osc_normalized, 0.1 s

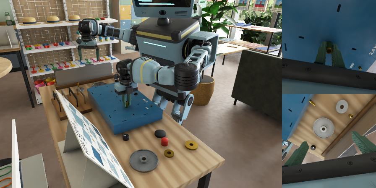R 342 -400 219, 1 1 -100, 58 -81 0, 110. L 418 60 87, 0 0 -100, -97 26 0, 14. Base. Camera 1009 751 614, -63 -62 -46, -70 71 0

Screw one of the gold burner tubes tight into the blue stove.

[0.000, 0.000, 0.000, 0.000, 0.000, 0.000, -1.00, 0.000, 0.000, 0.000, 0.003, 0.002, -0.325, 1.00, 0.000, 0.000, 0.000]
